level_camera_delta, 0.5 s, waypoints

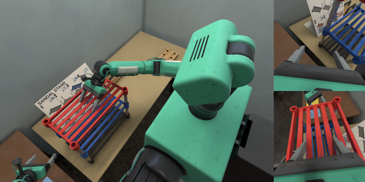R -261 720 422, -43 66 -62, -82 0 57, 84. L -469 841 184, -4 65 76, 100 -1 6, 90. Base. Camera 1074, 0 82 58, 100 0 0

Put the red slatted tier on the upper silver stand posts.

R500508500500500500490 L500500500 B500500500
